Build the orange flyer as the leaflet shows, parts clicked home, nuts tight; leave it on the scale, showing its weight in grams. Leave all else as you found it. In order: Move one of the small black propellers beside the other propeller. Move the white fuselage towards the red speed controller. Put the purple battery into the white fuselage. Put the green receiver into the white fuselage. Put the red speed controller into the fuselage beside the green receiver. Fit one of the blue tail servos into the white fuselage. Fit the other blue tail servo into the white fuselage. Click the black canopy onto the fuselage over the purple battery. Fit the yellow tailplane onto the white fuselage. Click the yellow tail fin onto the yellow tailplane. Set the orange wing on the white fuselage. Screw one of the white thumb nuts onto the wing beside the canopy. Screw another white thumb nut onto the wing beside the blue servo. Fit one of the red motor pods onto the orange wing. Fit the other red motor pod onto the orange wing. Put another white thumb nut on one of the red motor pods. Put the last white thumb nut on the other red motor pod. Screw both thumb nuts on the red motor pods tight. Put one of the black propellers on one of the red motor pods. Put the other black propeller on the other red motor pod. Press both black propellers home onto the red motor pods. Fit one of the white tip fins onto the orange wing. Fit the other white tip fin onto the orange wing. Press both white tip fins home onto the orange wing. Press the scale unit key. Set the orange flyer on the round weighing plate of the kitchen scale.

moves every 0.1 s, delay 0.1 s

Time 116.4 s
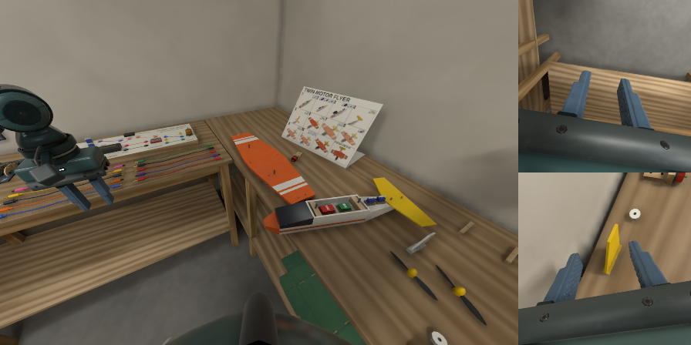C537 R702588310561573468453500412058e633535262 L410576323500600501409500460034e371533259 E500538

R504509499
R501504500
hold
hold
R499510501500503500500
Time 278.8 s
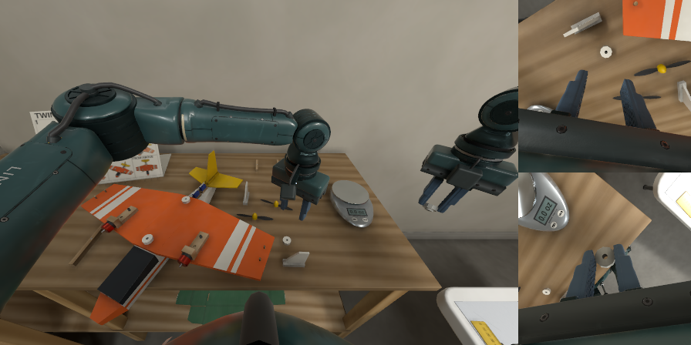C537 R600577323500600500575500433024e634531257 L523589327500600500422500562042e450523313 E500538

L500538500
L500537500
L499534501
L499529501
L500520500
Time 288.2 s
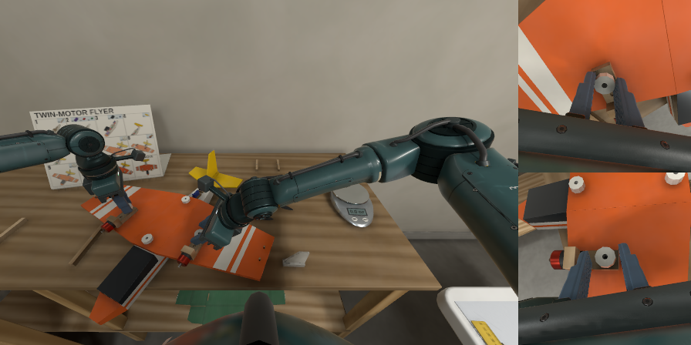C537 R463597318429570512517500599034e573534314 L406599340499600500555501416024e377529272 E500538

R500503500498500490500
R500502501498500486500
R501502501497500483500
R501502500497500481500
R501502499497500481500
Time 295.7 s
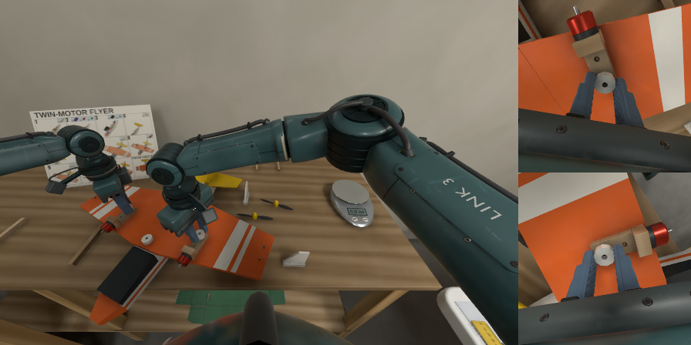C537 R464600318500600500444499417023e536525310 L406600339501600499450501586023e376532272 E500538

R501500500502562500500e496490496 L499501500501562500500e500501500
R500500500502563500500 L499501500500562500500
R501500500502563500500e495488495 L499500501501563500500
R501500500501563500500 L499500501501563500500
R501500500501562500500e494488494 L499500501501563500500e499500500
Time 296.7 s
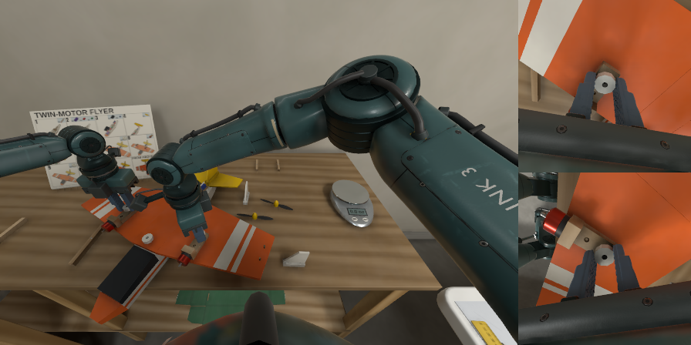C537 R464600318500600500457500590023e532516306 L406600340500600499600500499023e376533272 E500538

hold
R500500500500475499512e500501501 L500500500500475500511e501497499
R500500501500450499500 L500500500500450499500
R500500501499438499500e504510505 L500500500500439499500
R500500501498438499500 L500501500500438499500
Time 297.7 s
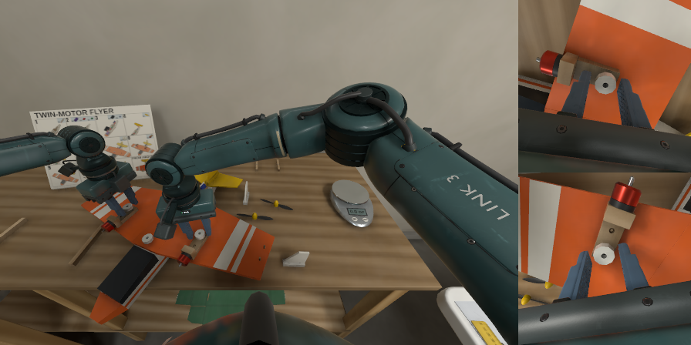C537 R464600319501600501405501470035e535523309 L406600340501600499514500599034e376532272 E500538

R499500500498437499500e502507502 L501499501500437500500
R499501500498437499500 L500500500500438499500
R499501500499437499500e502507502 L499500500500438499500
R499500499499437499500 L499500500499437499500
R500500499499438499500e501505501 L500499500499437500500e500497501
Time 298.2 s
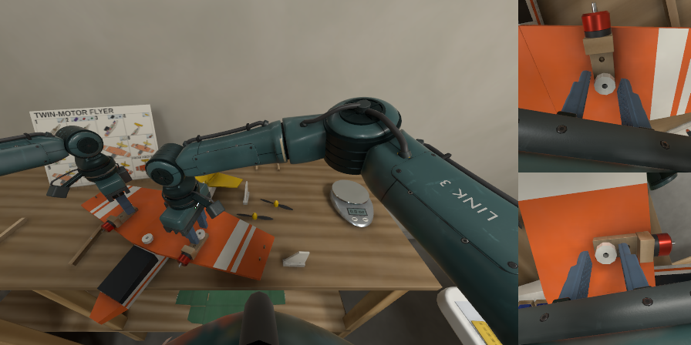C537 R463600319500600501486501401035e536527311 L406600340501600501417500556034e376531272 E500538

R500501499498438499500 L500500500499438500500
R500500499499437499500 L500500500500438500500e501496501
R500500499499437499500 L499501500500437499500
R500500499499438499500e502504501 L500500500500437499500
R500500499498438499500 L500500500500437499500
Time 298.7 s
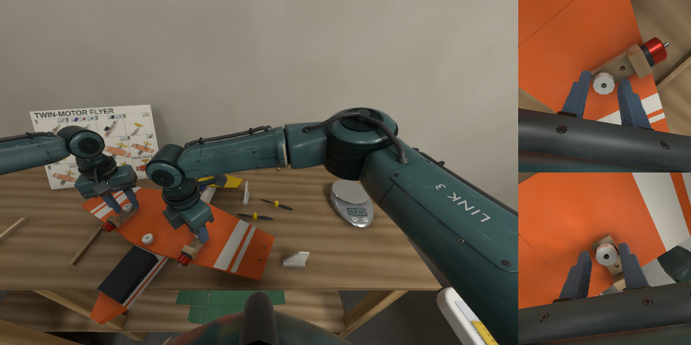C537 R463600318499600501583501445035e537531312 L406600340500600501414500450034e376530272 E500538

R501500499499446499484e501503501 L500499500500446500484
R501500500500487500500 L500500499500487500500
R500500500501532500500e500496499 L500500499500533500500
R499500500501557501500 L500501499500557500500e500499499
R499500500502563501500 L500501500500562501500
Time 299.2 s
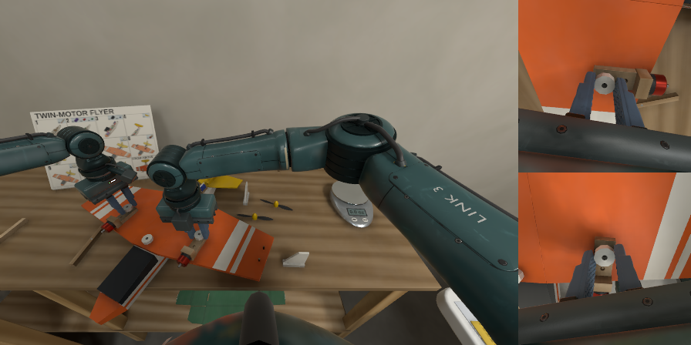C537 R463600318499600501599501486024e537532312 L406600340500600501444501417024e376531272 E500538

R500501500502563501493e497492498 L500501500500563501494
R500500500502562501504 L500501500500563500500
R499500501502562501500 L500501500500563500500
R500500501502563502500e498494499 L501501500500563501500e500500500
R500500501502563502500 L501501500500563501500
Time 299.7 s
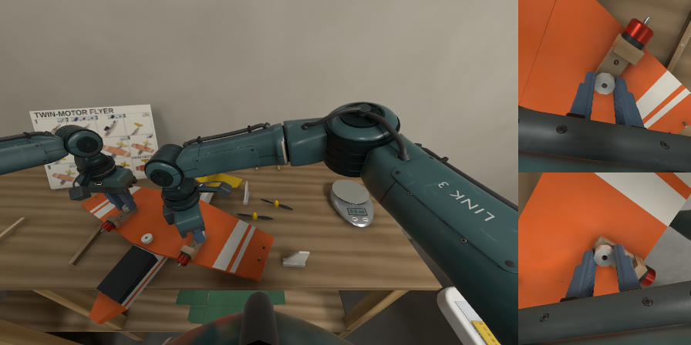C537 R463600318501600501531501405024e536528311 L406599340501600501401501514023e376531272 E500538

R500500501502563501500e499492498 L501501500500562500500
R500500501502563501500 L501501500500562500500
R500500501503563501500e496490497 L501501499500563500500e500499500
R500500501503562501500 L501501499500563500500
R500500501502562500500e495490496 L501501499500563500500
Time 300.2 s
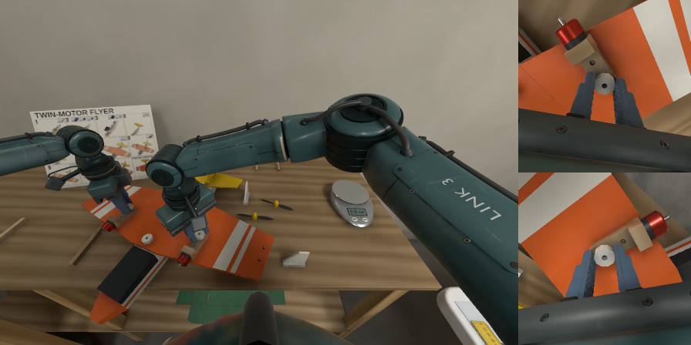C537 R464600318500600500427500432024e536525310 L406600340501600500470500595023e376532272 E500538

R499500501502562500500 L500501500500563500500
R500501500502563500500e495489495 L500501500500562500500e500500500
R500501500502563501500 L500501500501562501500
R500501500502563501500 L500501500501563501500
R500500500502562501500e495489495 L500501500500563500500e500500500
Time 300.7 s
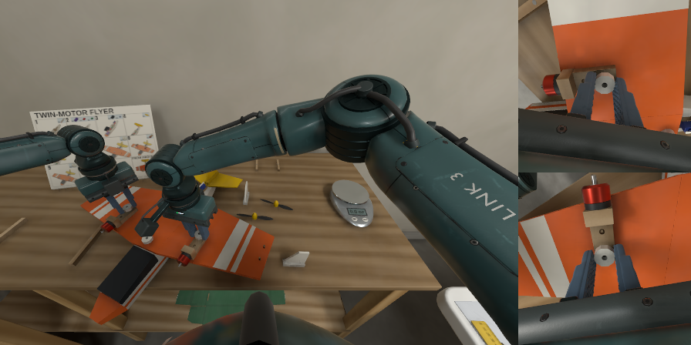C537 R463600318501600500407501536024e533520308 L406600340500600499573500569023e376532273 E500538

R500500500502554501510 L500501500500554500511
R500500500501513500500 L500501500500513500500
R500500500499468500500e503505503 L500501500500468500500
R500500501498443499500 L500500500500443500500
R500500501499437499500e503510504 L500500500500437499500e499497499
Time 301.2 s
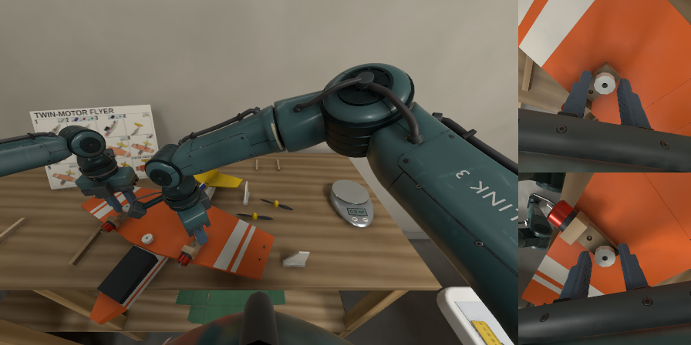C537 R463600318501600500431500573034e533518307 L406600340500600499595501530034e376532273 E500538

R499501500499437499500 L500500500500437499500
R500500500499437499500e503510504 L500499501500437500500
R500500500498438499500 L500500500500437500500
R500500500498438499500e504508503 L500500500500438500500
R500501500499438499500 L500500500500438499500
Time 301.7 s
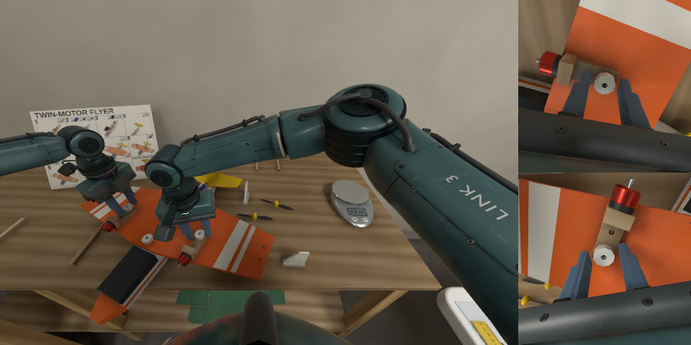C537 R463600318501600501405501470034e535524310 L406600340501600500514500599034e376532272 E500538

R500500500499437499500e502505502 L501500500500437499500e501497500
R500500499499437499500 L500500500499437499500
R499500500499437499500 L500500500499438500500
R499500500498438499500e501506502 L500500500499438500500e501498500
R500500500498438498500 L500500500500437500500
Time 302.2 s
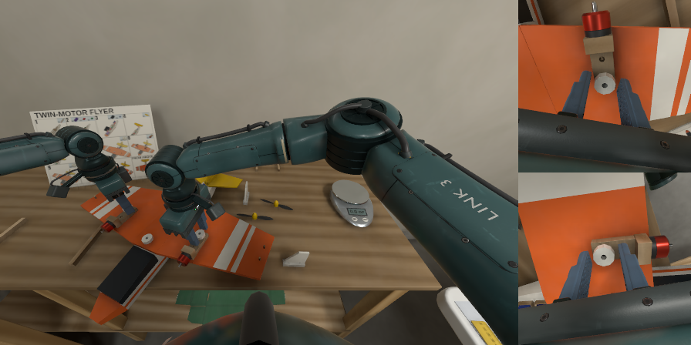C537 R463600318500600502486502401034e536528311 L406600340501600500417501556034e376531272 E500538

R500500500499437499500 L500499501500437499500
R500500500499437499500e502505501 L500501500500438499500e500498500
R500500500499438499500 L500500500500438500500
R500500500499438499500 L500500500500437500500
R500500500498437499500e500506501 L499500500500437499500
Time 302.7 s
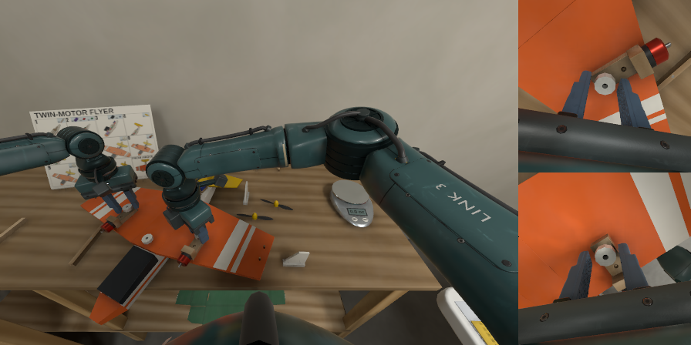C537 R463600318500600501576501435034e537530311 L406600340500600501408501460034e376530272 E500538

R500500500499445499485 L499500500500446499485
R500500500500487500500 L500500500500487500500e501497501
R500501499501533501500e498495499 L500500500500532500500
R499500500501558501500 L501500500500557500500
R499500500501562501500 L501501500500563500500e499502499
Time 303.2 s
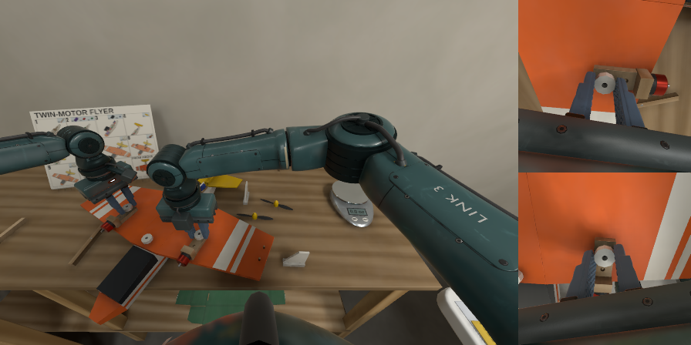C537 R463600318499600501599501486024e537531312 L406600340500600501444500417024e376530272 E500538

R499500500502563501494 L501501499500564501493
R499500501502563501500 L501500499500563501504
R499500501502563501500e498494498 L501501499500563500500e500500500
R499500501502563502500 L501501500500563500500
R500501501503563501500e499492498 L501500500500563501500
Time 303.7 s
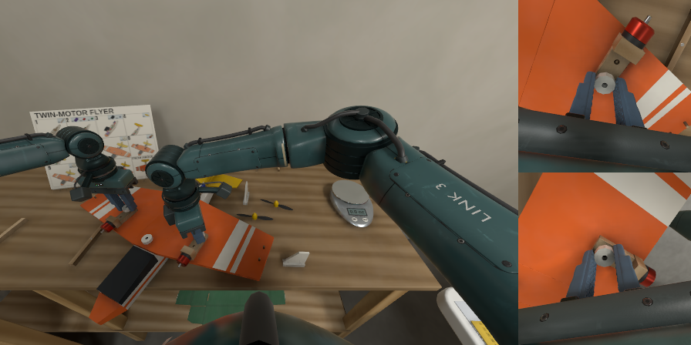C537 R463600318501600500531500405023e536529311 L406600340501600501401500514024e376531272 E500538

R500501501502563501500 L501501500500562501500
R500500501502563501500e497490497 L501501500500562500500
R500500501502563501500 L500501500500563500500
R500501501502563501500 L500501500501563500500e500500500
R500501500502563501500 L500500500501563500500
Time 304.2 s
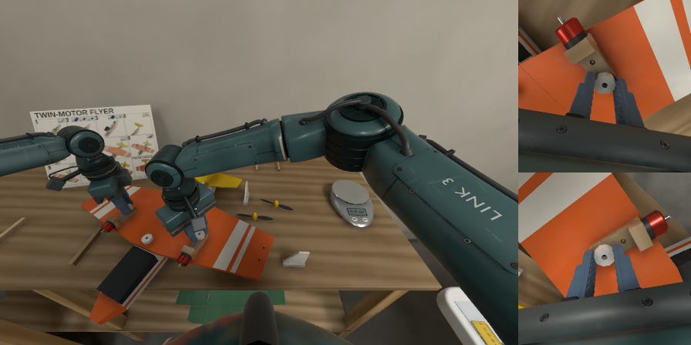C537 R463600318501600501427501431023e535525310 L406600340501600499470501595024e376532272 E500538

R500501500502562501500e496489496 L500500500501562501500
R500501500502562501500 L500501500501562501500
R500501500501563501500 L500501500501563500500e500500500
R500501500501563501500 L500501500500563500500
R500501500502563501500e495489495 L500501500500563500500
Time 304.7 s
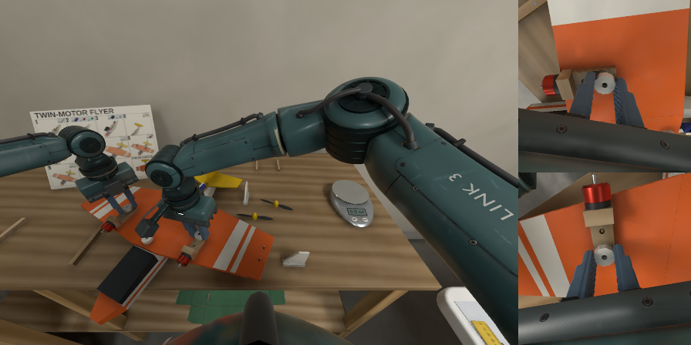C537 R463600318501600500407501536023e534521309 L406600340500600499573501568024e376532273 E500538

R500501501502558501500 L500501500501558500500
R500501501501537501500 L500501500501537499500
R499500501501515500500 L500501500500515500500
hold
hold
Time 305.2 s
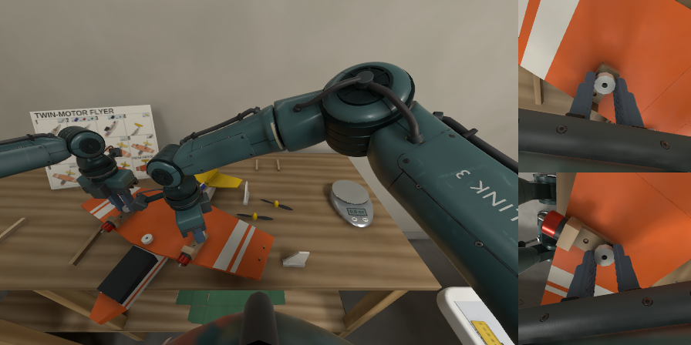C537 R463600318501600499459501591023e532517307 L406600340499600500600501497024e376533272 E500538

R500501501500475500512e502502501 L501500500500475499510e500497500
R500501501500450500500 L500500500500450499500
R499500501499438500500 L500500500499438499500
R500500501499437499500e504509504 L500500500499438499500e500498500
R500500501499437499500 L500500500499438500500
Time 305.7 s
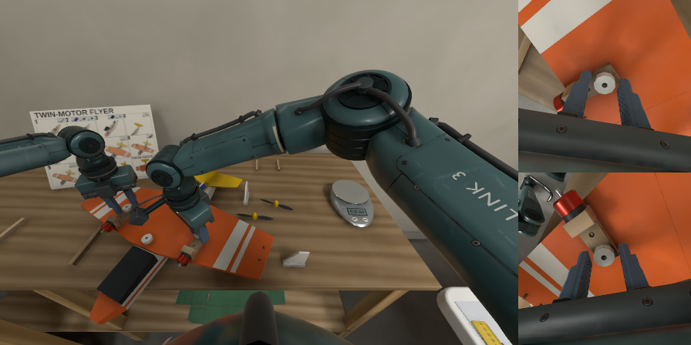C537 R463600318501600500417500556035e533520308 L406600339500600499586500551034e376533272 E500538

R499500501499437499500 L499499500500437500500
R499500501499438499500e503508503 L499500500500437500500e500498499
R499500501500438499500 L500500500499437499500
R499500500500438499500e504505502 L501500500499438499500
R499501500499437499500 L500500500499438500500
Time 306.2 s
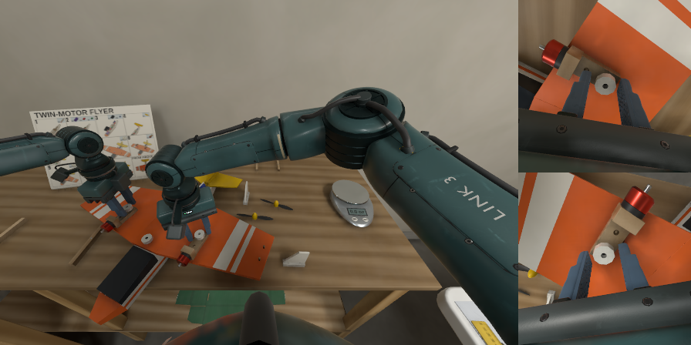C537 R463600319500600502414501449035e535524310 L406600339502600499492501600034e376532272 E500538

R499501500499437499500e501507502 L500500500499437500500
R500501500499438498500 L500500500500437500500e500497499
R500500499499438499500 L500500500500438500500
R499500499499437499500 L500499500500438499500
R500500499499437499500e503507502 L500500500499437499500
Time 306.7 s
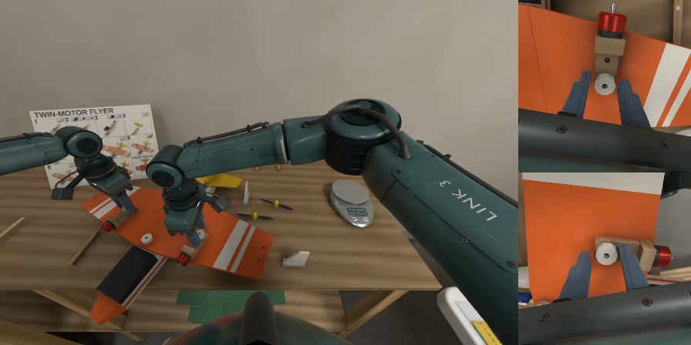C537 R463600319499600502508502400035e537528311 L406600340501600501407501536034e376531272 E500538

R500500499499438499500 L500501500499437499500
R500500499499438499500e501504501 L500500500499438500500e501496501
R500500499499437499500 L500500500500438500500
R500500499499437499500e500503500 L501499501500437499500
R500500499500445499484 L500500500500445499485e501497501
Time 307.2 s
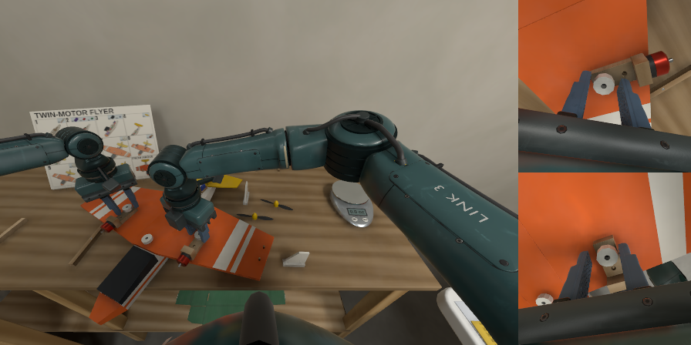C537 R463601318498600500593502464035e537532312 L406600339500600501427501432034e376531272 E500538

R500500500500487500500 L500500500500487500500
R500500500500533501500 L500500500500533500500
R500501501501558501500 L500501500500557500500
R500500501501562501500e499493499 L500501500500562500500
R500500501501562501493 L501501500501563500495
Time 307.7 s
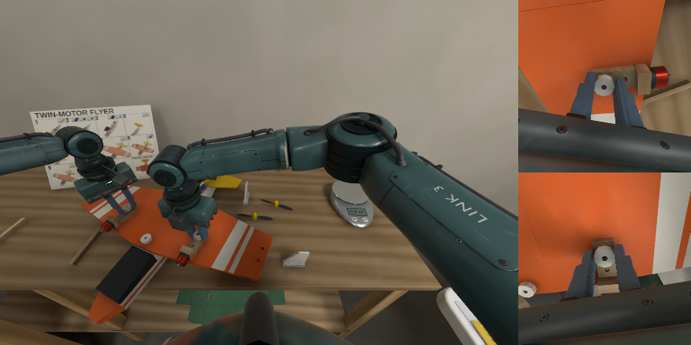C537 R463601318498600500593502464024e538532312 L406600340501600501427501431023e376531272 E500538

R500500501501563501504 L501501500501563500500e500500500
R500500501502563501500 L501501500501563500500
R500500501502563501500e498492498 L502501500501563500500
R499500501502563502500 L502501500500563501500
R499500502502563502500e497491498 L502502499500563501500e501500501
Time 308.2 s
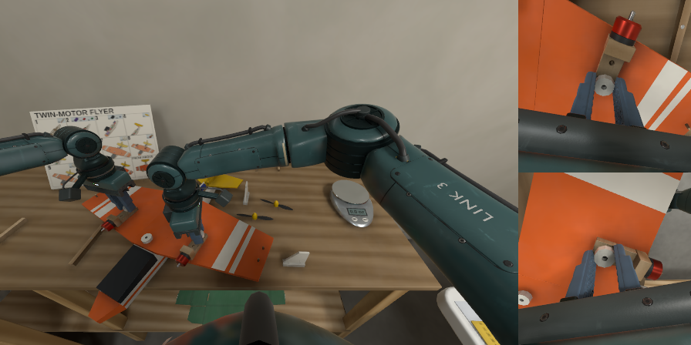C537 R463601318499600501508501400024e537529311 L405600340502600501407501536023e376531271 E500538

R499500502502563502500 L503502499500563500500
R499500502502563501500 L503501498500563500500
R499500501502562501500e495491496 L503501499500563500500e500500502
R499500502503562501500 L503502498500564500500
R498500501503563501500 L503501498500564500500
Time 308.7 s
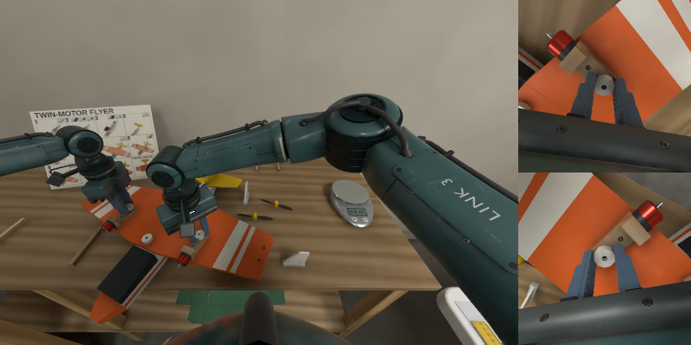C537 R463601318500600500414501449024e535525310 L405600340501600500491500600023e376532272 E500538

R498500501502563501500e495491496 L503501498500563500500e500500501
R498500501502562502500 L503501498499563499500
R498500501502562502500e495489495 L503501498499563500500
R498500501502563501500 L503501498500563500500e500501500
R498500501501555501510 L502501498500554500512
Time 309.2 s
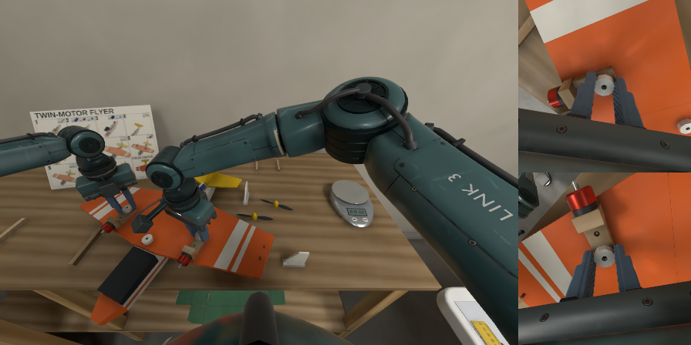C537 R464601318501600500417501555024e533520308 L405600340499600499586501551023e376532273 E500538

R498500501501513501500 L502502498500513499500
R499500501500467500500 L501501500500468499500
R500500500499443500500e504507504 L500500500499443499500e501498501
R500500500499438500500 L500500500499437499500
R500500500499437499500 L500500500499437500500
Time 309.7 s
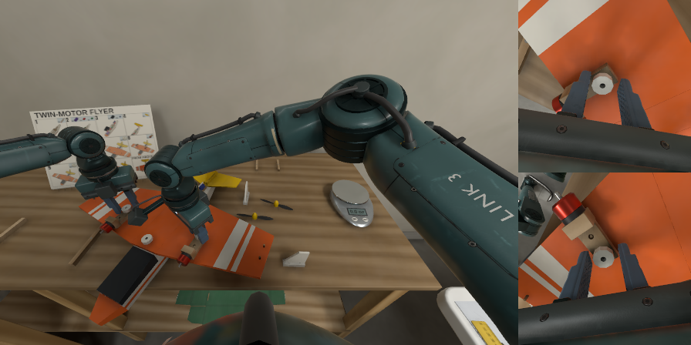C537 R463601318501600500417501556034e533520308 L406600339500600499586500550035e376533272 E500538

R500501499499437499500e503509503 L500500500500438500500e499498500
R500501500499438499500 L500500500500438500500
R500500500499438499500 L500499500500437499500
R500500500499438499500e503507503 L500500500499437499500e501499500
R499500500499437499500 L500500500499438499500
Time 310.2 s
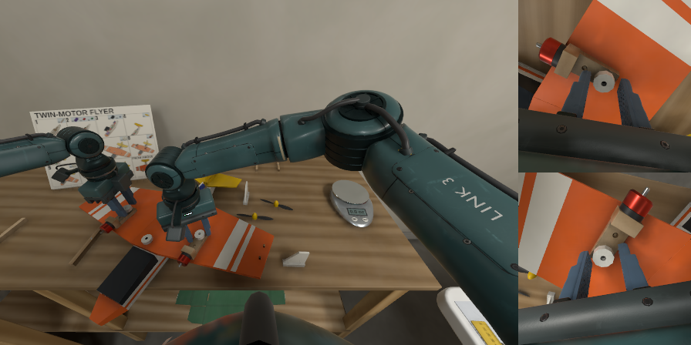C537 R463601318500600501414501450034e535525310 L406600339501600500492500600035e376532272 E500538

R500500500500437499500 L501500501499438500500
R500500500499438499500e503506502 L500500500499437500500e500498500
R500500500499438499500 L500500500499437500500
R500500500499437499500 L500500500500438499500
R500501499499437499500e502506501 L500501500500438499500e500498500
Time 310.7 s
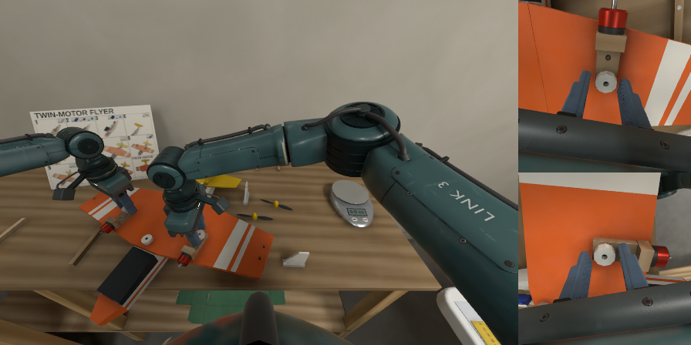C537 R463601318498600501508502400034e537529311 L406601340501600500407501536035e376532272 E500538

R499500500499438499500 L500500500500438499500
R499499500500438499500 L500499500499438500500
R500500500499438499500e502505501 L499500500499437500500
R500501499499437499500 L500500501500437499500
R500500500499437499500e500503500 L500500500500437499500
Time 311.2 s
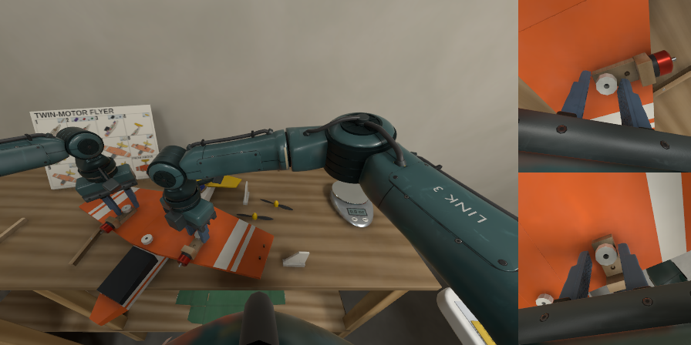C537 R463601318498600500593502463034e538532312 L406601340500600501427501432035e376531272 E500538

R500500499499437499500 L500501499499438499500e501496500
R500500500499438499500 L500500500499438500500
R500500500499438499500e499503500 L500499501500437500500
R500500500499442499485 L500500500500441500484
R500500500500462500500 L499500500500462500500
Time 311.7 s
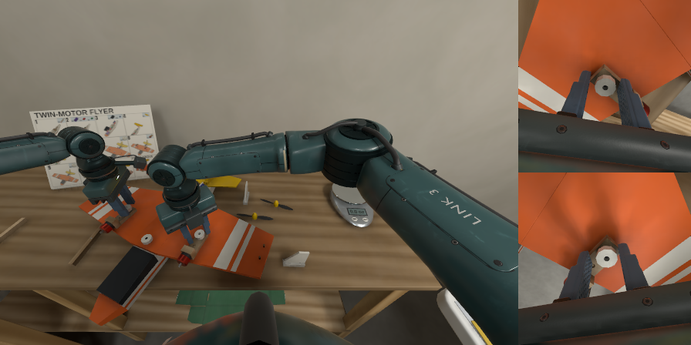C537 R463601318499600499574501568034e537534312 L406600340500600501529501404035e376529272 E500538

R500500500500485500500
R500500500 L500500500
R500500500500504500500 L500500500500504500500
R500500500500525501500 L500500500500525500500
R500500500501548501495e500497500 L500500500500548500493
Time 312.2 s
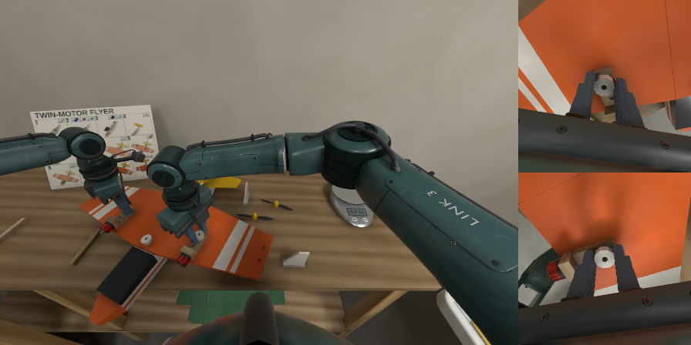C537 R463601318500600499548501588023e537535312 L406601340499600501558501418024e376530272 E500538

R500500500501560501500 L500500500500560500504
R500500500501562501500e500493499 L500500500501562500500e499501499
R500500500501562501500 L500500500501562500500
R500500500501562501500 L500500500501562501500
R500500500501562501500e499494499 L500501501501562501500e500500500
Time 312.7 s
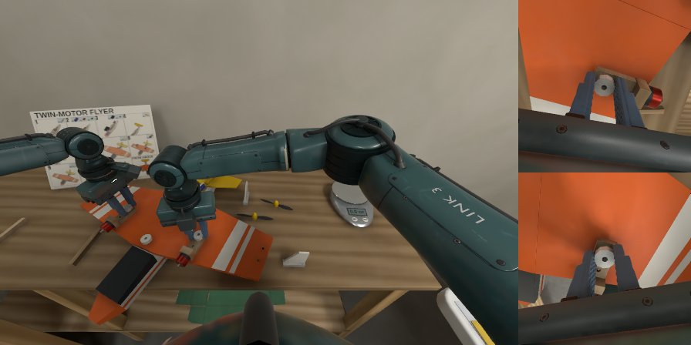C537 R463601318498600500600502508023e538533312 L406600339501600501464501407024e376531272 E500538

R500500501501563501500 L500500501501563500500
R500500501501563501500 L501500501501563500500
R499500501502563501500e498493499 L501501500501562500500e500501499
R499500501502562501500 L501501500501562500500
R499500501502562501500e498492498 L502501499500563500500
